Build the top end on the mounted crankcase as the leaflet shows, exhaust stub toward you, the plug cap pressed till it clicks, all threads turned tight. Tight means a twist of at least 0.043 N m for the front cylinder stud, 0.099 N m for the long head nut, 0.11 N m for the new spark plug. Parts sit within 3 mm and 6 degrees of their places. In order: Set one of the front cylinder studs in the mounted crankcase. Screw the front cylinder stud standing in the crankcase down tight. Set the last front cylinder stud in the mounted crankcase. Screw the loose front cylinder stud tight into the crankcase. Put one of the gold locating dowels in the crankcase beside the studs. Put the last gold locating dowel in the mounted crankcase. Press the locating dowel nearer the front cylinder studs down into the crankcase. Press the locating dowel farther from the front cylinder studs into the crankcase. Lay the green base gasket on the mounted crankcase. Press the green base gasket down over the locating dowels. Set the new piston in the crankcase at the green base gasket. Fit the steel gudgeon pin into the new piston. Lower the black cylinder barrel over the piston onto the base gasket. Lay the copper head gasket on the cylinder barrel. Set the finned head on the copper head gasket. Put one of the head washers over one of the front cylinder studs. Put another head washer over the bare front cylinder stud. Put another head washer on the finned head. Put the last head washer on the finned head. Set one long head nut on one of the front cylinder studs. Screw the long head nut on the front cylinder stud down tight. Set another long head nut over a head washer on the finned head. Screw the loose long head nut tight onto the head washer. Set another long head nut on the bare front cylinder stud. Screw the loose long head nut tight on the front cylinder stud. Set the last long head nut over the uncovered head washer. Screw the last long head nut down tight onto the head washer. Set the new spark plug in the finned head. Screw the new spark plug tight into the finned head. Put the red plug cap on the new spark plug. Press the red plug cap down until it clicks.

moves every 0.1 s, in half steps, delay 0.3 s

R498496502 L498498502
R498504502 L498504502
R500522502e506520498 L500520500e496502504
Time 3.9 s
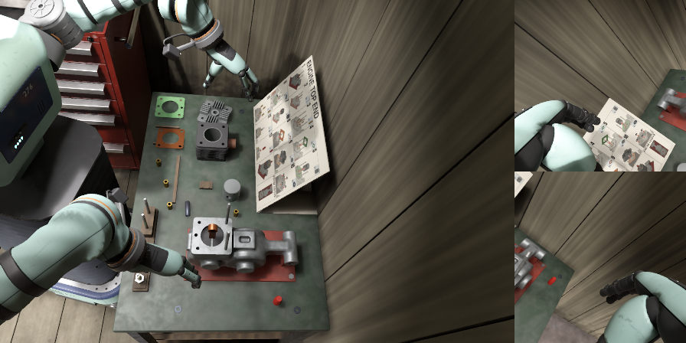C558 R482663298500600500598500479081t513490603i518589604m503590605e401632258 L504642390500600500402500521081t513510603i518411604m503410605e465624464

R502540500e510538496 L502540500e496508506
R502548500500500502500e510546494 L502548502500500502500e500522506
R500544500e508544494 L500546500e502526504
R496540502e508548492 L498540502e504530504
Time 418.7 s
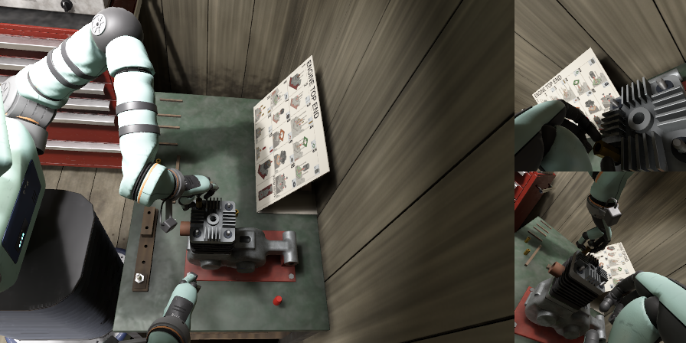C558 R490677289507598520534479592014t514520591i514558592m506536562e436668211 L492687345504600503433505426012t514478591i514443592m505464562e447616391

Li500505500
Lt499500500i500505500
L497498501t499503500i500505500
hold
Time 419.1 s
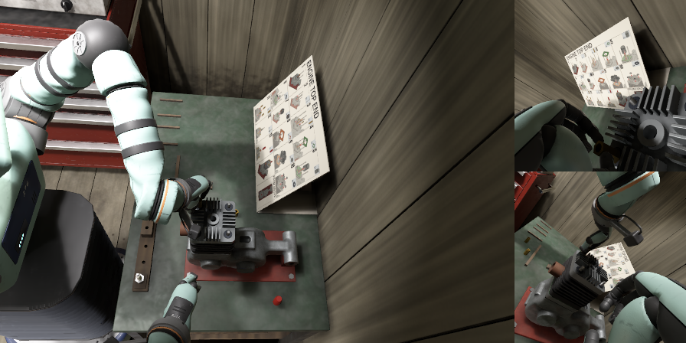C558 R490677290507598520534479592014t514520591i514558592m506536562e436668211 L491686345503600504450505413005t515474591i515449592m505464562e445614384

Lt501491495i502509494m500500499
Lt503478487i505519484m500500498
Lt505470478i507525474m500500497
L497496501500508500500m500500497
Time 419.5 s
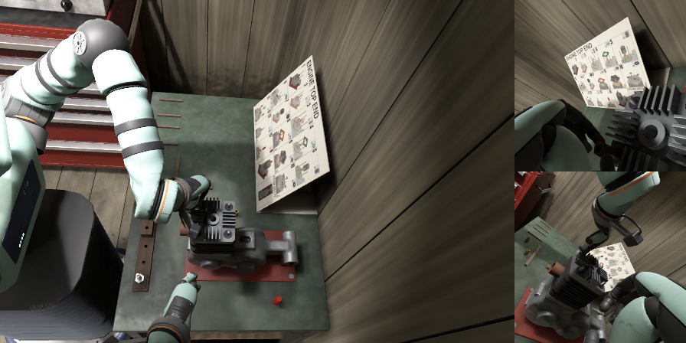C558 R490677290507598520534479592014t514520591i514558592m506536562e436668211 L491686345503600504450505414004t514475590i515452592m505464562e445614384

L497498501500528500500t505470477i507527473m500500497
L499498502500544500500m500500497
L498498504500548500500e519520556
L498498504500550500500i507528472m500500497
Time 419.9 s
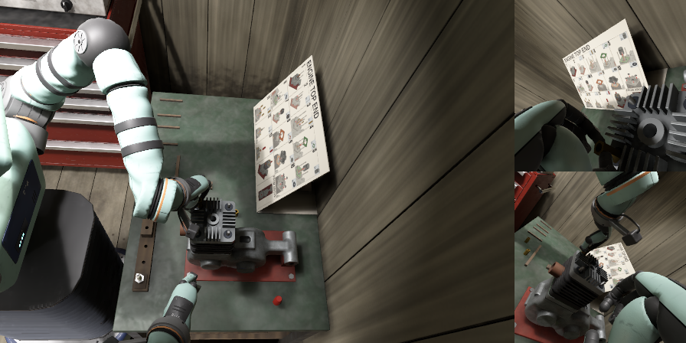C558 R490677289507598520534479592014t514520591i514558592m506536562e436668211 L491686345503600504442505419002t515472590i515451592m505464559e446615387

L500498504500550500500
L500498504500550500500
L499498502500550500500m500500498
L501498503500550500500
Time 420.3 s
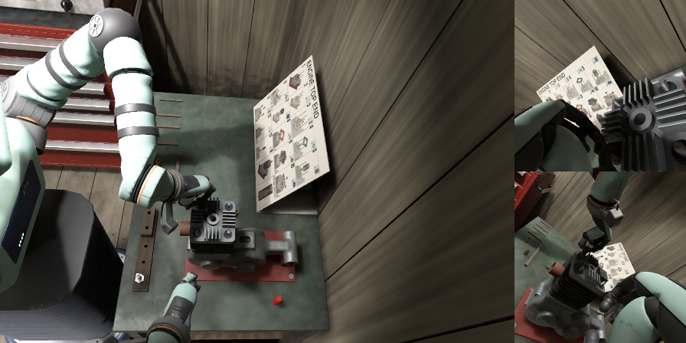C558 R490677289507598520534479592014t514520591i514558592m506536562e436668211 L491686345504600503416505446002t514472590i516451592m505464555e449619399

L501498503500550500500
L501498503501542498500
L499498502500522500500t505472476i508528471m500499499
L499498502500506500500
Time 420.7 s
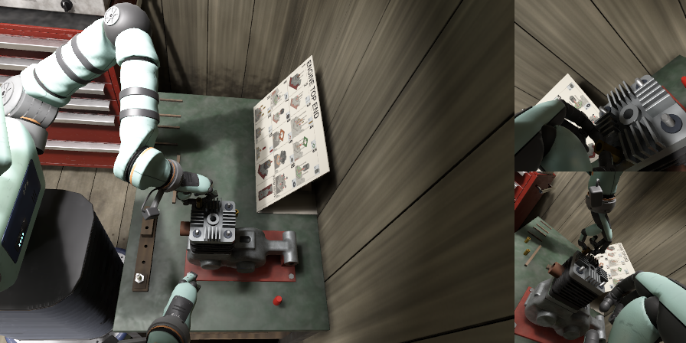C558 R490676290507598520534479592014t514520591i514558592m506536562e436668211 L492686345505600501402505481002t515471591i515451593m506464554e451625412

hold
hold
L499498502500518500500
L499498502500536500500
